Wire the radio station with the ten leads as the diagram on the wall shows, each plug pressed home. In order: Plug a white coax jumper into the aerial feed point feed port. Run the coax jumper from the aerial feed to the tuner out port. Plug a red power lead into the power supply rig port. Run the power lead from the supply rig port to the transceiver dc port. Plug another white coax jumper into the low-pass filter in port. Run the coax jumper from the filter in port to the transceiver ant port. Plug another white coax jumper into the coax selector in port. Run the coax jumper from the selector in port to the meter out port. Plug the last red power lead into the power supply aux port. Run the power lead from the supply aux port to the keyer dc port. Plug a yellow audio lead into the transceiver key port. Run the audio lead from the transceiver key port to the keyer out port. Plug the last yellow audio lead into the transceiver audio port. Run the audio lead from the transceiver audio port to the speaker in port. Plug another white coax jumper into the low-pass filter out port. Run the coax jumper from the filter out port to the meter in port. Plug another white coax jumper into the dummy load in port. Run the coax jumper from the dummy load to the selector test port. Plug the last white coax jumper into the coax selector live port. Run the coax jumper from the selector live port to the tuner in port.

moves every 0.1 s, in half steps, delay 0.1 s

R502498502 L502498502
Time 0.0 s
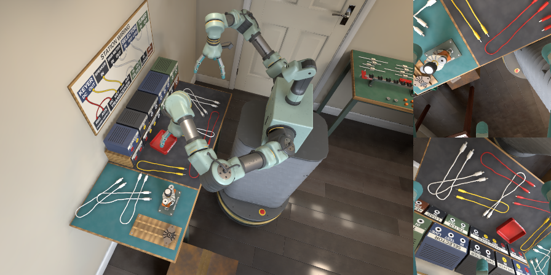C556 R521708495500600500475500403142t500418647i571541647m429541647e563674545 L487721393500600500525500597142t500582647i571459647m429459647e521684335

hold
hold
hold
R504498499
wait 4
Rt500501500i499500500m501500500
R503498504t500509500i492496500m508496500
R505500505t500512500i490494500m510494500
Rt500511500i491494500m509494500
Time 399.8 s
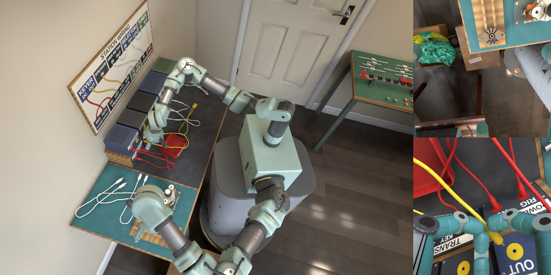C556 R444770422474596509406477477003t500494632i512508633m491504631e492695477 L471720305500600500496500600142t500582647i571459647m429459647e521684260

hold
hold
R503498501
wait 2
R502496499
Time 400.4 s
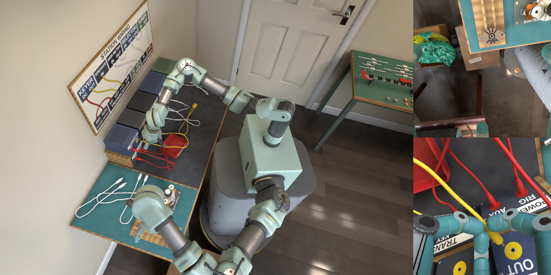C556 R443771422474596509406476477003t500494632i512508633m491504631e492696477 L472720305500600500496500600142t500582647i571459647m429459647e521684260

R501494497
R500492496
R499490494
R498488492
R497488490
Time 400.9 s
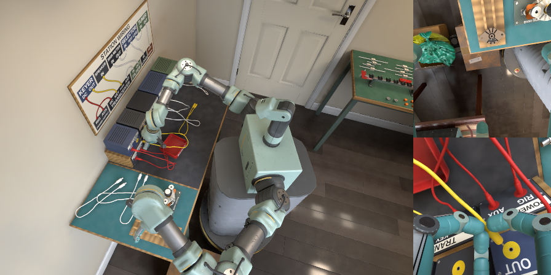C556 R443770421474596509406476477003t500494632i512508633m491504631e492695476 L472720305500600500496500600142t500582647i571459647m429459647e521684260

R498490492
R497492495
R496496500
R495498503
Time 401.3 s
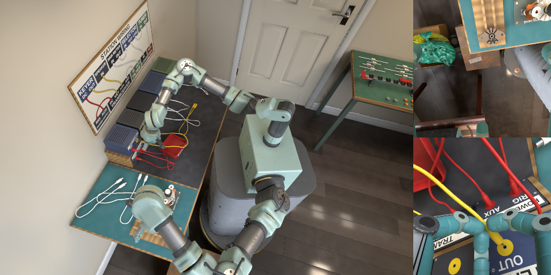C556 R442768420474596509406476477003t500494632i512508633m491504631e491695475 L472720305500600500496500600142t500582647i571459647m429459647e521684260

R494502505
R492502506
R492504506
R492502506
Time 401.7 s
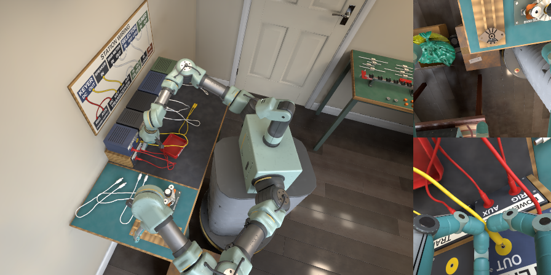C556 R441769420474596509406476477003t500494632i512508633m491504631e491696475 L472720305500600500496500600142t500582647i571459647m429459647e521684260

R494500505
R496494504
R498490501502500504500
R498488501504500509500
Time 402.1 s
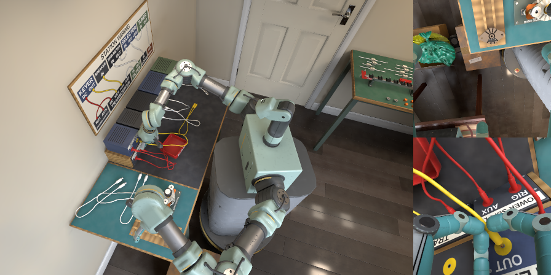C556 R439769421474596509406477477003t500494632i512508633m492504631e491696475 L472720305500600500496500600142t500582647i571459647m429459647e521684260

R496490500506500517500
R495494503509500527500t500504498i493495495m504499498
R495496503509500531500t500505497i492495494m505499497
R493496504509500531500m505499497
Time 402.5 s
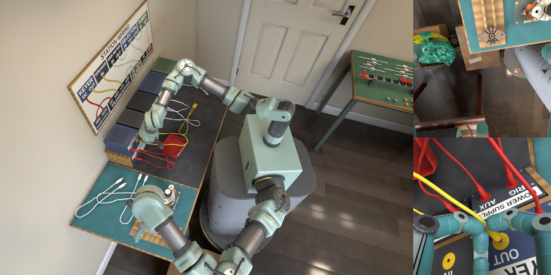C556 R439768421462592513409466475003t500494632i512506633m492503630e491695474 L472720305500600500496500600142t500582647i571459647m429459647e521684260

R491496504507500523500
R491496504i491496494
R493498504
hold
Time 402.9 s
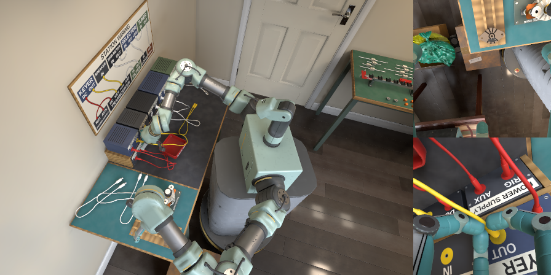C556 R438768421453587515413458474003t500494632i513506633m492503630e491695474 L472720305500600500496500600142t500582647i571459647m429459647e521684260

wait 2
R496496504501502502500t500510493i483492488m512495492
R494496505502502504500t500517486i475487476m520491481
R492496506t500521481i471485468m525488474
R490496507i471486468
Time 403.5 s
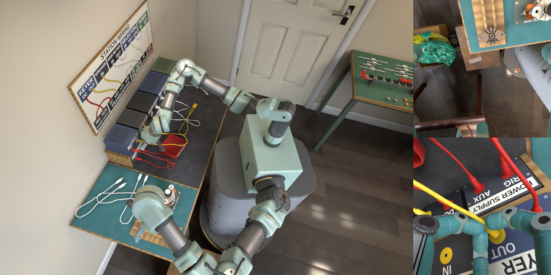C556 R437768421453587516413457474002t500494631i513505633m492502630e491695474 L472720305500600500496500600142t500582647i571459647m429459647e521684260

R488496508
R485494510i471485469m524488473
R483494511
R481494512
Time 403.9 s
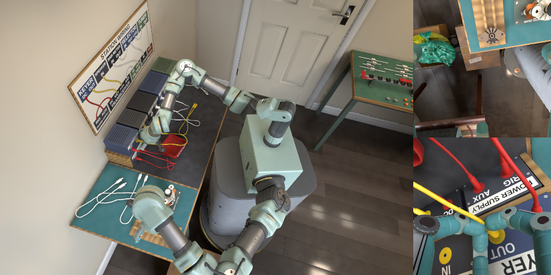C556 R437768421453587516413458474001t500495631i512505632m493501630e491695474 L472720305500600500496500600142t500582647i571459647m429459647e521684260

R479496512
R481496512
R479496512
R475496512
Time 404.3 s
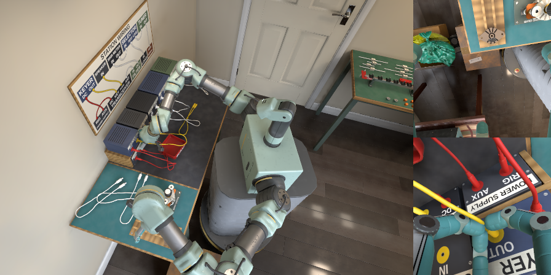C556 R436768422453587516413458474001t500494630i512504632m493501630e491696474 L472720305500600500496500600142t500582647i571459647m429459647e521684260

R473496513500502504500
R469496515
R468496516
R500500504500502500500
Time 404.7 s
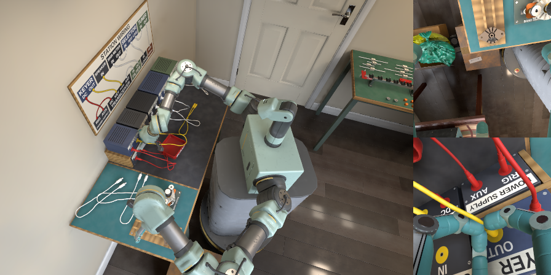C556 R435768422453587515413457474002t500493630i513503632m493500630e491696474 L472720305500600500496500600142t500582647i571459647m429459647e520684260

Ri470488470
R500500504500500500500
hold
hold
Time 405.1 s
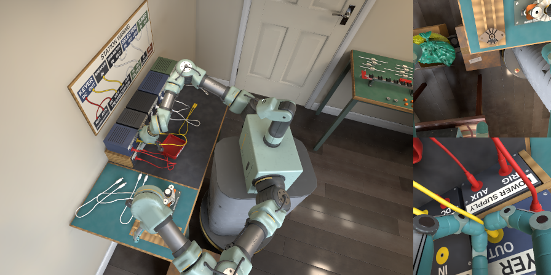C556 R436768422453587515413457474001t500494631i512503632m493501630e491695474 L471721305500600500496500600142t500582647i571459647m429459647e520684260

hold
R501496506501502502500t500519484i472487473m523490476
R504496505t500508492i482493485m512496488
Rt500493500i498502497m497505499
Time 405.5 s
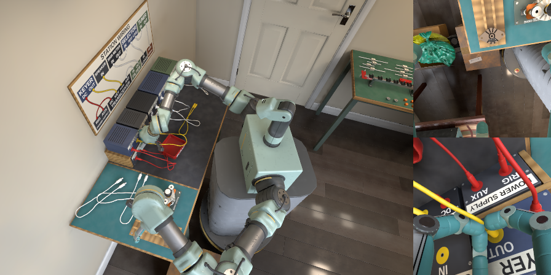C556 R436768422452586516413457474001t500494631i512504633m493501631e491695474 L471720305500600500495500600142t500582647i571459647m429459647e521684260

R505494502t500486503i505506500m490509502
R507490501t500485503i506507500
R513484498t500489502i505506501m492507503
R522476496498500496500t500497500i502502501m494505502
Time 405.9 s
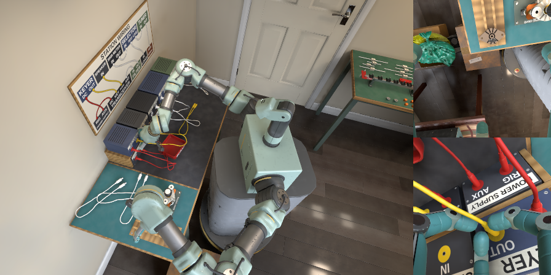C556 R436767422452586516414457475021t500481633i517509632m485508632e491694474 L471720305500600500496500600142t500582647i571459647m429459647e521684260

R534470492496500488500m497503501
R552466492491504478500m500500501
R567466500487510469500t500501500m501499500
R577476529481524471500
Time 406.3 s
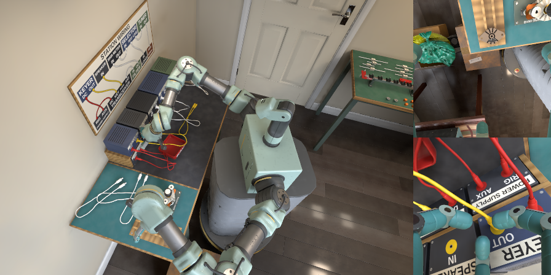C556 R444762421462591513409465478025t500479633i518511633m482511633e494689475 L472720305500600500496500600142t500582647i571459647m429459647e521684260

R580490563479540479500
R580506594478554486500
R578512613478562491500
R577516620478566491500
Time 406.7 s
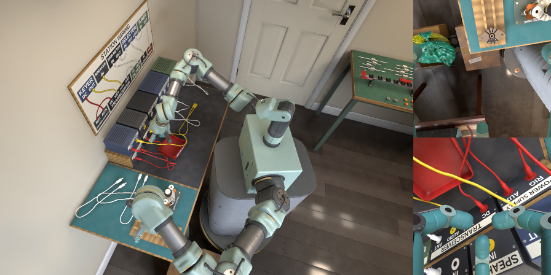C556 R458762434474596510404473508025t500480633i518511633m482510633e504688489 L472720305500600500496500600142t500582647i571459647m429459647e521684260

R575518621480568492500
R575516621482568491500
R575516621485570492500
R577516620485570492500e609554587
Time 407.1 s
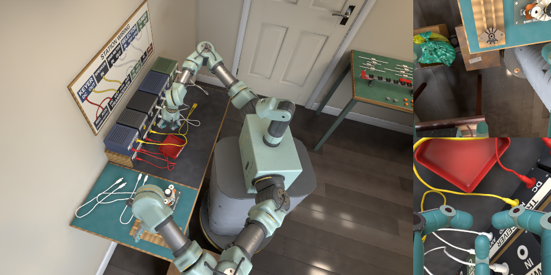C556 R469765452481598507412480543025t500480633i518511633m482510633e521693507 L472720305500600500496500600142t500582647i571459647m429459647e521684260

R576518619487570491500e613568580
R576518619487568491500e617578570
R575518621488568490500e617578556
R575516621490570489500
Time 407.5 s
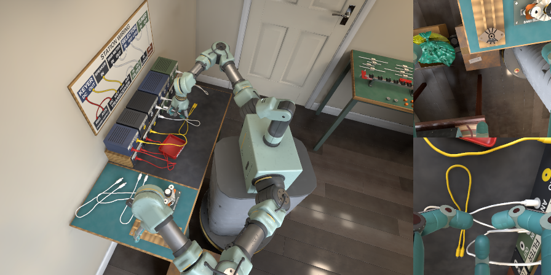C556 R484769475490599504441490580025t500480633i518511633m482510633e542705520 L472720305500600500496500600142t500582647i571459647m429459647e521684260

R575516621492570488500
R575514617494570487500
R573516611495566489500
R559512593497554490500
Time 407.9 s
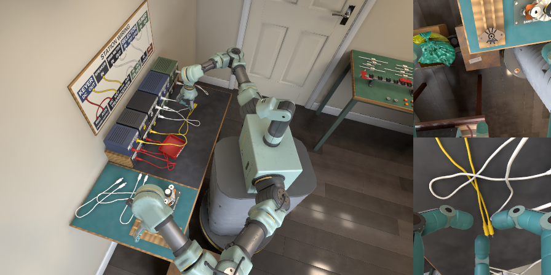C556 R497772496498600502477498597025t500480633i518511633m482510633e562719525 L472720305500600500496500600142t500582647i571459647m429459647e521684260

R545508569498540492500
R526502539500522496500
hold
hold
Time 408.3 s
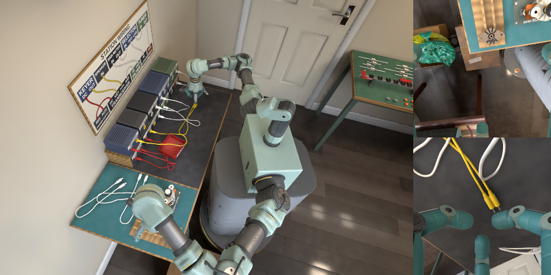C556 R502773505501600500495500600025t500480633i518511633m482510633e569724525 L472720305500600500496500600142t500582647i571459647m429459647e521684260

hold
hold
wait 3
R502496495
hold
